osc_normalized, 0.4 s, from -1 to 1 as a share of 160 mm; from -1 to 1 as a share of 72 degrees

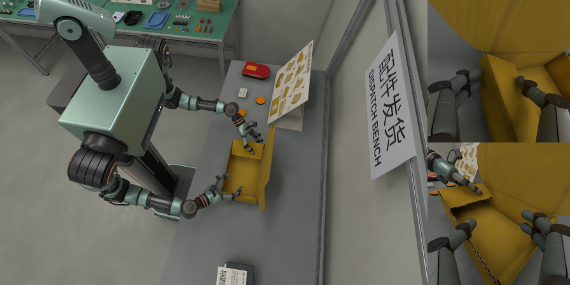R 420 -64 92, 67 71 -22, 74 -66 11, 73, tips 0 -45 146, 12 44 147, -12 44 147. L 502 148 65, 63 -53 -56, -39 -85 37, 55, tips 0 36 145, 12 -35 146, -12 -36 146. Base. Camera 484 -371 1076, -18 44 -88, 97 22 -9

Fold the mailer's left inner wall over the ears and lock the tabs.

[0.000, 0.000, 0.000, 0.000, 0.000, 0.000, -0.18, 0.000, 0.000, 0.000, 0.000, 0.000, 0.000, 0.000, 0.000, 0.000, 0.037, -0.001, -0.065, 0.011, -0.052, -0.010, 0.50, 0.000, -0.017, 0.002, 0.000, 0.023, 0.001, 0.000, 0.019, 0.001, 0.000, 0.000, 0.000]
